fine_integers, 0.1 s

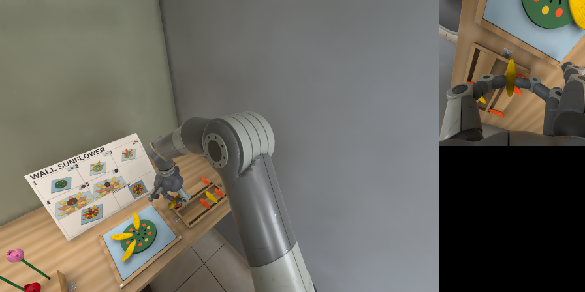R 548 278 78, -2 -2 -100, 49 87 -3, 14, tips 0 -22 158, 30 105 171, 0 16 159, -30 105 171. Base. Camera 27 146 751, 80 -10 -60, -13 -99 0
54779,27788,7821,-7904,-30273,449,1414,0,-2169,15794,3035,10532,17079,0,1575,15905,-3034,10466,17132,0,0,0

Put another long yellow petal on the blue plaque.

51605,29797,7807,-13444,-28321,795,0,0,-1769,15594,3034,9732,17479,0,1075,15705,-3034,9666,17532,0,0,3
